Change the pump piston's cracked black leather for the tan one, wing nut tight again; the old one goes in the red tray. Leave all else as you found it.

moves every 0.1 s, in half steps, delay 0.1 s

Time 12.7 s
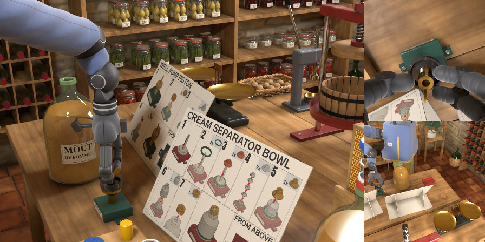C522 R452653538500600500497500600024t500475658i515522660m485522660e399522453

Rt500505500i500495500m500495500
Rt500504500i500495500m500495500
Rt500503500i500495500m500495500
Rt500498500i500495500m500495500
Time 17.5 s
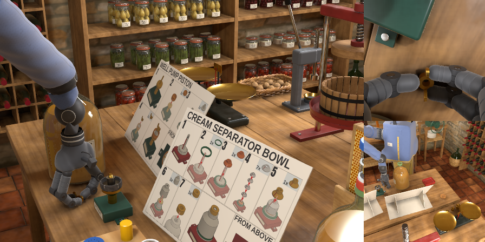C522 R427680552500600500429500430009t500482658i515513660m485513660e406525469

R499498503t500503499i500498499m500498499
Rt500501500i500499500m500499500
Rt500499500i500501500m500501500
Rt500498500i500502500m500502500
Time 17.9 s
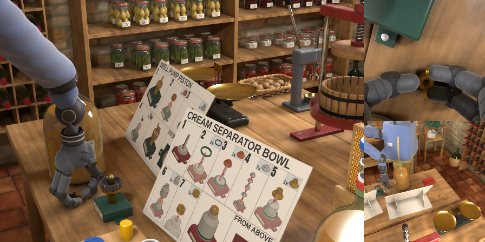C522 R427680552500600500429500429010t500481659i515514660m485514660e407525469

Rt500496500i500504500m500504500
Rt500495500i500505500m500505500
Rt500493500i500510500m500510500
Rt500496500i500508500m500508500
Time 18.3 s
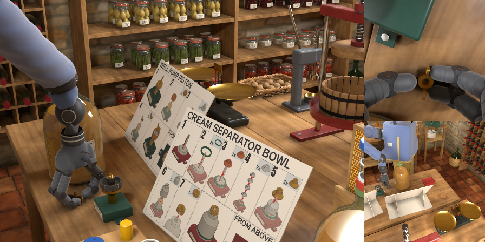C522 R427680552500600500429500429021t500476659i515519660m485519660e407525469

hold
Ri500502500m500502500
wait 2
R498494501
R499474503e489482500
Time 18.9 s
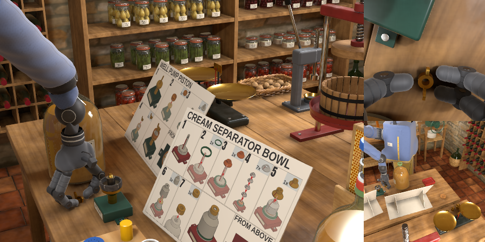C522 R427680552500600500429500429028t500474659i515525660m485525660e406525469

R501448502500502500500e477464495
R502420499498512501500
R509402497497524503500
R529390487496536506500e460450483
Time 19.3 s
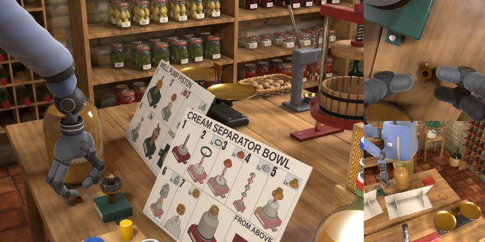C522 R427666552500600500425499434028t500474659i515525660m485525660e399515466

R553396475495546508500e464458483
R579424461495550508500e484484485
R598462452496548508500e504510488
R586500456498536505500
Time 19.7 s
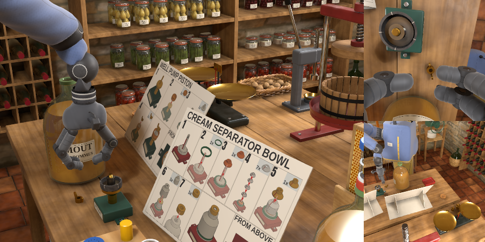C522 R441647544494600498407494463028t500474659i515525660m485525660e395510463

R559524470497522503500
R529530485498510501500
R508526497
R499524503
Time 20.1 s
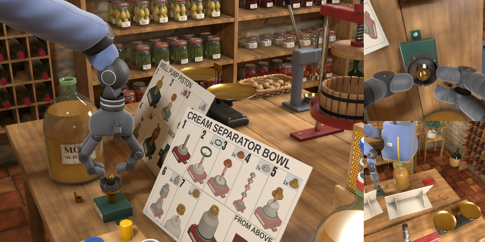C522 R452652538490600499403490477028t500474659i515525660m485525660e398516462

R497522503
R499514503
hold
hold
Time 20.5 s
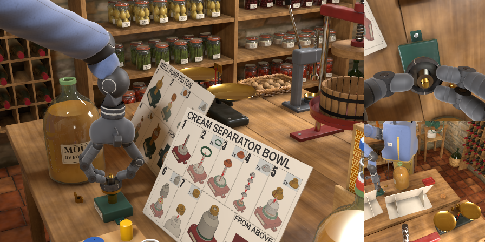C522 R452656539491600498403491477028t500475658i515525660m485525660e400518462

Rt500499501
Rt500504501i500496500m500495500
Rt500505501i500495500
Rt500504501i500495500m500495500
R496500501t500503501i500495500m500495500
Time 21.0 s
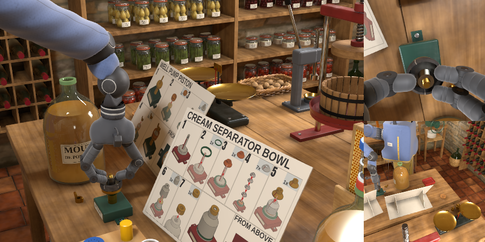C522 R452656539491600498403491477019t500479658i515521660m485520660e400518462

Ri500495500m500495500
Rt500502500i500495500m500495500
Rt500497500i500495500m500495500
Ri500495500m500495500
